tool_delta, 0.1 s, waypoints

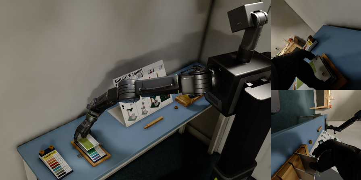R 467 1080 1496, -49 71 51, -73 0 -69, 19, tips 12 24 105, 20 55 106, 5 55 106, -9 33 55, -18 33 50. L -196 1112 1085, 5 100 -3, 74 -1 67, 75, tips 13 3 104, 20 -85 105, 5 -84 106, -8 -35 48, -18 -35 43. Base. Camera 1157, 5 58 81, 100 -8 0

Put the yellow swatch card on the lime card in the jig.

R500500500500500500496t500503500i500496500m500496500r500500500l500500500 L500500501500500500485t500491501i499510502m501501500r500500500l501501501 B500500500
